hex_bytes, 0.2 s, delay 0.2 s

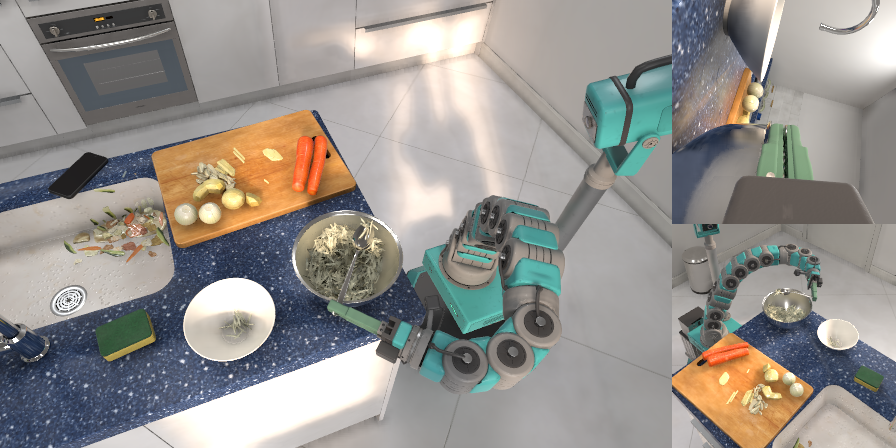R -3 725 372, -88 0 47, -9 -98 -16, 1. Camera 1695, 0 79 61, 100 0 0

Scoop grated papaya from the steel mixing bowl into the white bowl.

800800800800800800FFF
